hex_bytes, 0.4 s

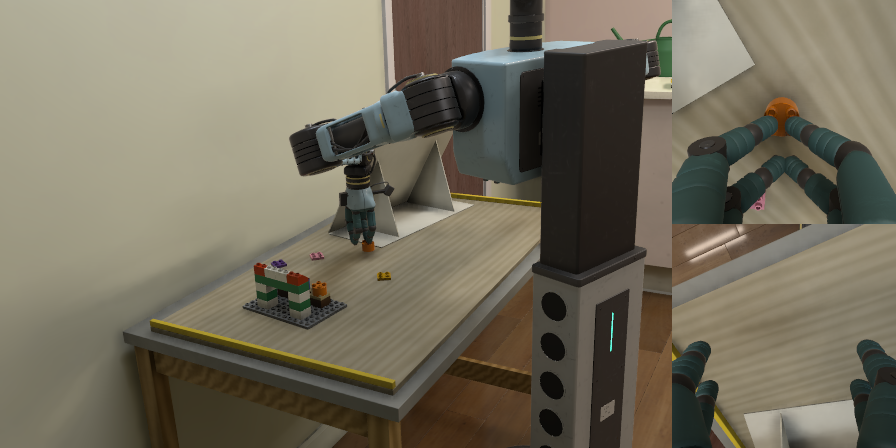R 414 533 1894, 0 100 0, -80 0 -60, 112, tips 19 -66 131, 19 66 131, -19 66 131, -19 -66 131. L 20 644 1771, -1 100 0, 30 0 -95, 5, tips 18 8 132, 19 -13 132, -19 -5 131, -19 7 130. Base. Camera 1465, -2 32 95, 100 7 0

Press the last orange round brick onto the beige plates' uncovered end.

8008008008008008000008008008008008008008008008008008008007D48544D97F6814756FFF80080E7FD8007ED8108007EE80B80080D80A800800800
